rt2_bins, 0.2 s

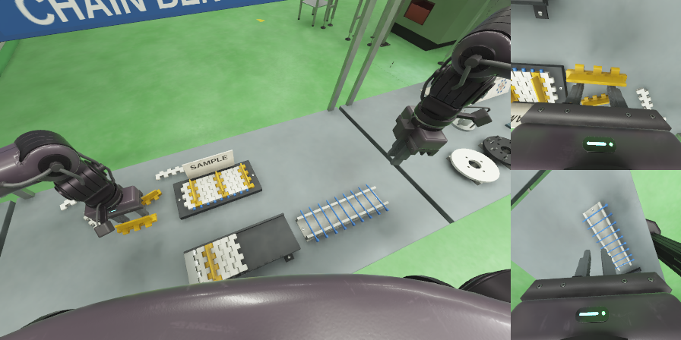R 422 -399 247, -1 -1 -100, -99 17 0, 19. L 368 316 111, 1 -2 -100, -25 97 -2, 44. Base. Camera 126 -6 665, 56 -5 -83, -8 -100 0

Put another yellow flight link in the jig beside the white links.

0 128 128 128 128 128 128 211 123 87 129 127 129 80 176 128 128 128
